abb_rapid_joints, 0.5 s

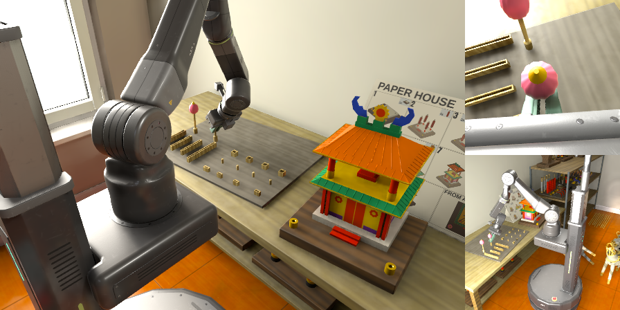R joints -18 57 87 71 37 -122, 522 264 61, 11 63 -77, 99 -17 0, 7. Torso joints 416. Base. Camera -261 -605 651, 61 61 -52, 70 -72 -2
MoveAbsJ [-18.5,57.2,87.2,70.7,36.7,-121.7], vmax, fine, tool0;
g_MoveTo 6.8;
Set_torso [416.3];
Set_base [0.0,0.0,0.0];

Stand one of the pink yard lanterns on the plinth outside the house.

MoveAbsJ [-18.5,54.0,88.4,67.9,37.5,-118.2], vmax, fine, tool0;
g_MoveTo 0.0;
